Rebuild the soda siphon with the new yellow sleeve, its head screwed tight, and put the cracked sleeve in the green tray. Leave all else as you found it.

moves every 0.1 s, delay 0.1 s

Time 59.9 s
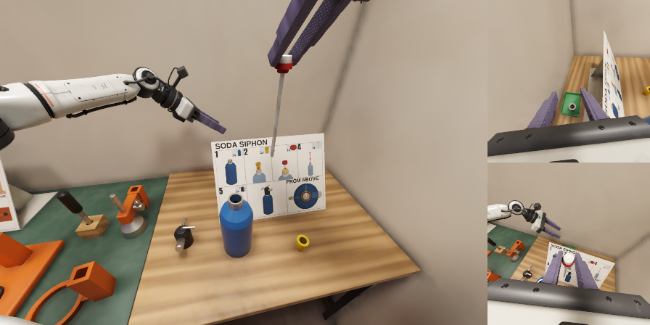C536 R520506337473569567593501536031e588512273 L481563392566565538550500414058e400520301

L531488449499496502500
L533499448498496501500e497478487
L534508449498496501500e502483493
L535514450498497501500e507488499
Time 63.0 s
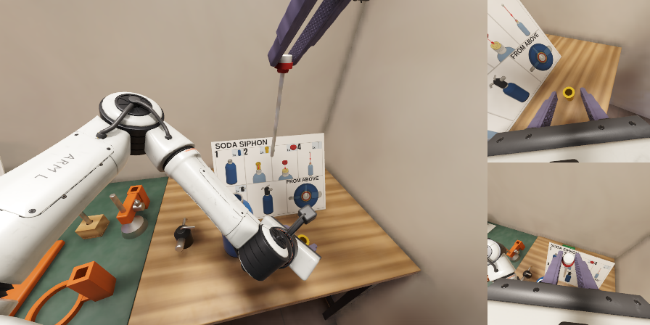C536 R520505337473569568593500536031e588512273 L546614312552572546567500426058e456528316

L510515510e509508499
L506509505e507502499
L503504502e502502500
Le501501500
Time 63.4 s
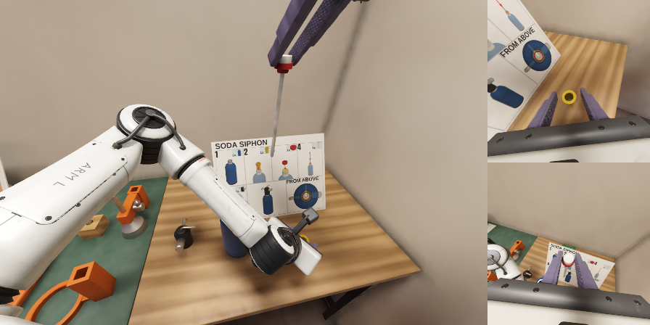C536 R520506337473569567593501536031e588512273 L550621316552572546567500426058e459533315

hold
hold
L500500500500500500460
L500500500500500500460
L500500500500500500460
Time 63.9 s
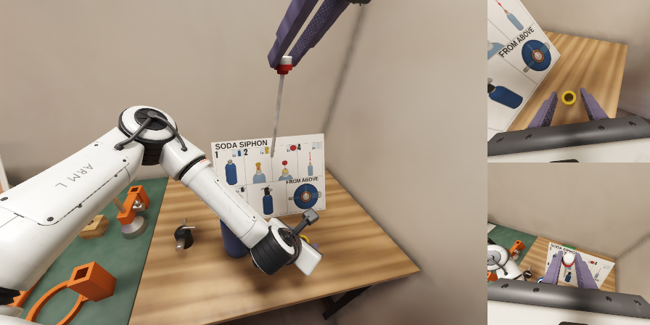C536 R520506337473569567593501536031e588512273 L550622316552572546567500426058e459533315

hold
L500500500500500500460
L500500500500500500465
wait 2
L500487500
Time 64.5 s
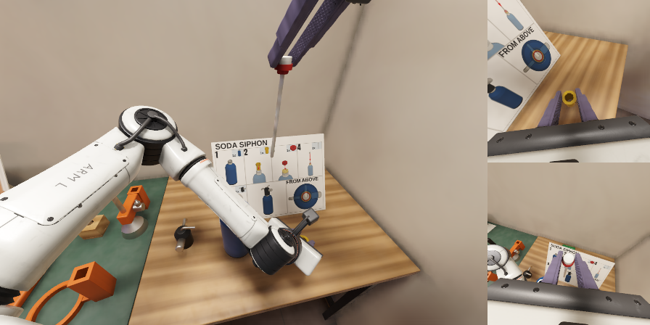C536 R520506337473569567593501536031e588512273 L550622316552572546567500426034e459533315

L501473500
L502460499
L503451499e493463494
L500445499500501501500e488456491
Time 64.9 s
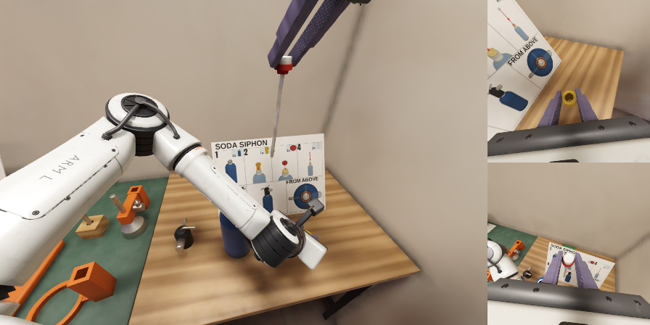C536 R520506337473569567593501536031e588512273 L551611316552572546567500426034e457526315

L495443498500502501500e479457490
L487444499500503500500e470460488
L480446501500504500500e460465487
R500500500500500499500 L473449501500505500500e451472485
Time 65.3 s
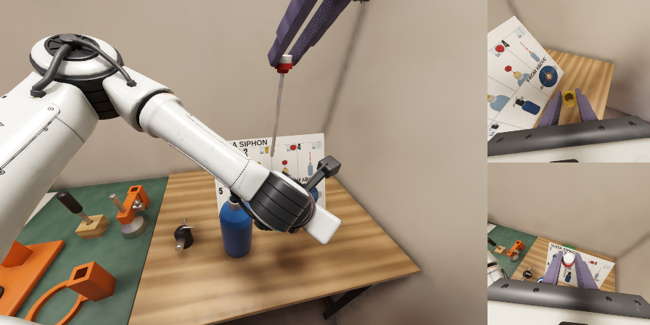C536 R520506337473569567593501536031e588512273 L548586315553572545565500424034e448507310

L467452502499506500500e444480483
L461458503499507500500e437490481
L456464504500509501500
L452471504500510501500
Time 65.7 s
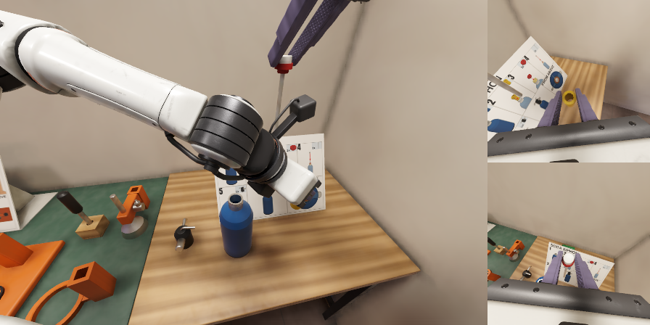C536 R520506337474569568593500536031e588512273 L534565316557572539558500418034e424498303

L448479505500510500500
L447491506500511500500
L450501506499512501500
L461511505499510501500
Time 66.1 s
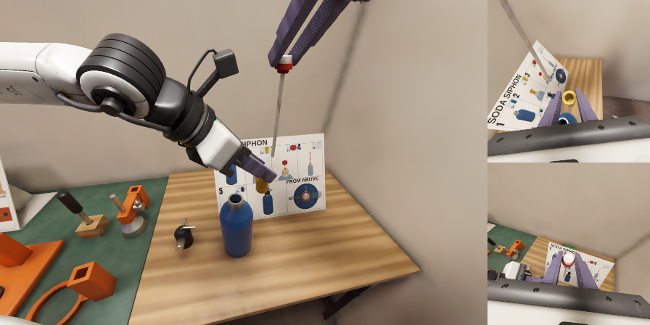C536 R520506337474569568593500536031e588512273 L512555317563572531544500410034e395509292

L474515505500507501500
L486512503500504501500
hold
hold
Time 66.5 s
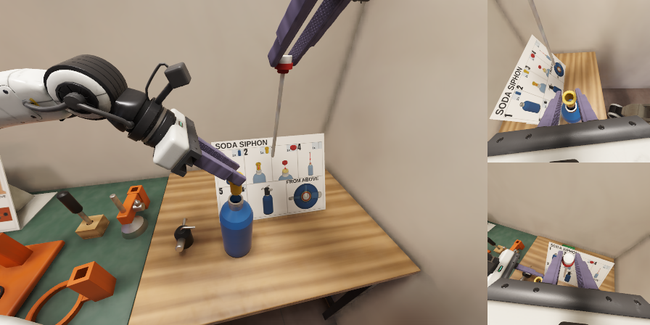C536 R520506337474569567593500536031e588512273 L500559319566572523533500405034e383521285

hold
L500511500
L500522500e500504500
L500523500e499503499
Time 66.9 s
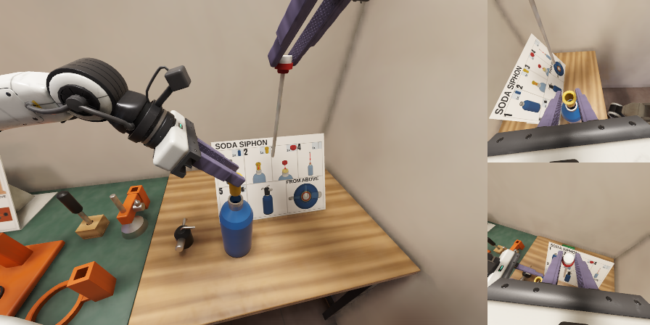C536 R520506337474569568593500536031e588512273 L499563319565572522533500405034e383522285

L500518500
L499515500
L499514500
L500513500
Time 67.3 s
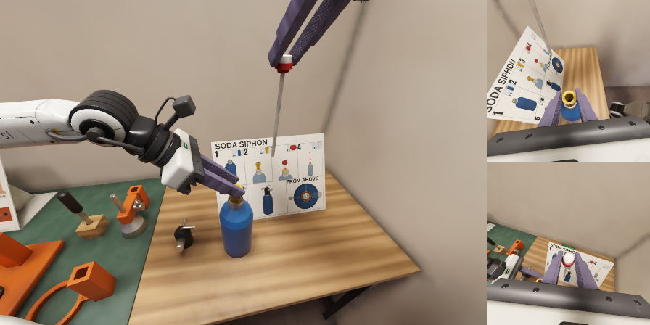C536 R520506337474569567593500536031e588512273 L499570319565572522533500406034e383523285

L500512499
L500508500
L500505500
hold
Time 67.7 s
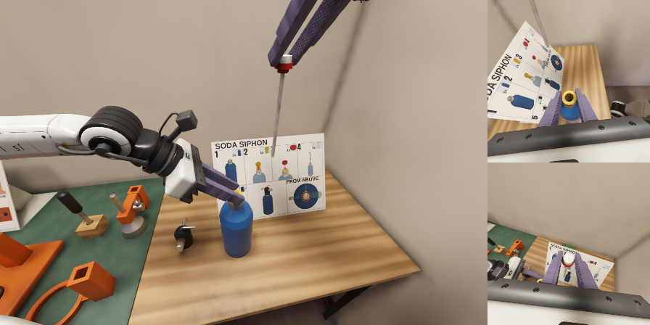C536 R520506337474569567593500536031e588512273 L499575319565572523533500406034e382525285

hold
L500501500500500501523
hold
hold
hold
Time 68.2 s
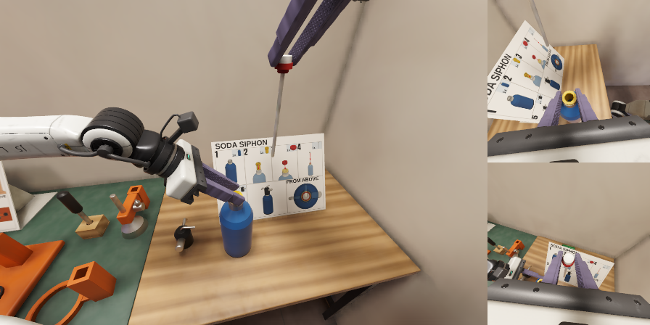C536 R520506337474569568593500536031e588512273 L499575319565573523533500406034e383525286

hold
hold
R498501499 L499497500
R492504495500498500500 L496487499
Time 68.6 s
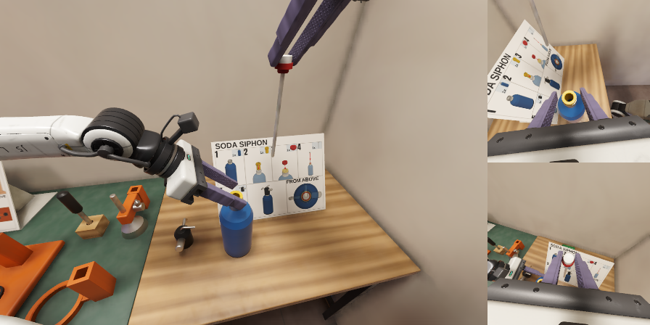C536 R520506337474569567593500536031e588512273 L499575319565573523533500406057e383525286

R483508489500497500500 L492477498500500501507
R472512481500496500500 L481478498498504506500
R465515475500494500500 L468486498497510512519
R463517474499493500500 L454502499496517517500
